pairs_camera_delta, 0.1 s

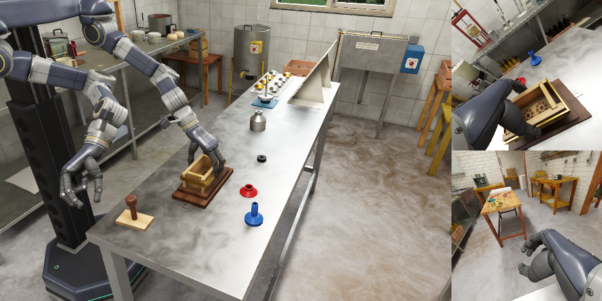R -327 118 748, 34 93 -13, -85 24 -47, 22, tips 15 28 124, 24 65 125, 6 65 125, -10 40 66, -22 39 59. L -73 56 1043, -4 89 46, -91 -22 35, 82, tips 15 1 125, 24 -96 126, 6 -96 125, -10 -43 56, -22 -41 51. Base. Camera 669, 1 -85 -53

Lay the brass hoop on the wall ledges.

R: position x=+0 y=+0 z=+0 grip=+24 thumb thumb_x=+0 thumb_y=-14 thumb_z=+0 index index_x=+0 index_y=+14 index_z=+0 middle middle_x=+0 middle_y=+14 middle_z=+0 ring ring_x=+0 ring_y=+0 ring_z=+0 little little_x=+1 little_y=+0 little_z=-1 | L: position x=+0 y=+1 z=+1 rotation rx=+0.1 ry=+0.0 rz=+0.1 grip=-14 thumb thumb_x=+0 thumb_y=+1 thumb_z=+0 index index_x=+0 index_y=+1 index_z=+0 middle middle_x=+0 middle_y=+1 middle_z=+0 ring ring_x=+0 ring_y=+0 ring_z=+0 little little_x=+1 little_y=+1 little_z=+1 | base forward=+0 left=+0 turn_left=+0.0
